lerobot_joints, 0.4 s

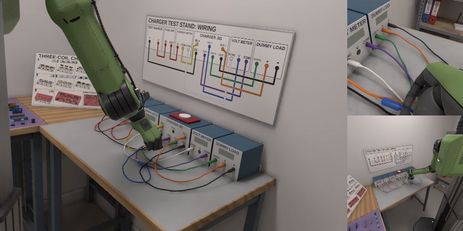R joints -10 31 92 -90 153, 334 -462 59, 40 -16 -90, -75 -63 -22, 0, tips 18 37 106, 19 53 108, 7 44 65, -10 42 57. Torso joints 920. Base. Camera -720 -389 536, 94 -12 -31, -9 -99 11
{"j1.pos": -10.1, "j2.pos": 30.6, "j3.pos": 91.7, "j4.pos": -90.3, "j5.pos": 152.8, "grip.pos": 0, "thumb_x.pos": 18.0, "thumb_y.pos": 37.1, "thumb_z.pos": 106.0, "index_x.pos": 19.0, "index_y.pos": 52.8, "index_z.pos": 107.8, "middle_x.pos": 6.8, "middle_y.pos": 44.2, "middle_z.pos": 65.5, "ring_x.pos": -9.9, "ring_y.pos": 42.1, "ring_z.pos": 57.5, "t1.pos": 919.9, "forward.pos": 0.0, "left.pos": 0.0, "turn_left.pos": 0.0}

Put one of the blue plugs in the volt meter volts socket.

{"j1.pos": -6.3, "j2.pos": 36.9, "j3.pos": 75.4, "j4.pos": -82.7, "j5.pos": 149.9, "grip.pos": 0, "thumb_x.pos": 17.9, "thumb_y.pos": 41.0, "thumb_z.pos": 104.2, "index_x.pos": 20.0, "index_y.pos": 48.4, "index_z.pos": 106.0, "middle_x.pos": 6.8, "middle_y.pos": 44.7, "middle_z.pos": 64.0, "ring_x.pos": -9.9, "ring_y.pos": 43.1, "ring_z.pos": 56.5, "t1.pos": 919.9, "forward.pos": 0.0, "left.pos": 0.0, "turn_left.pos": 0.0}
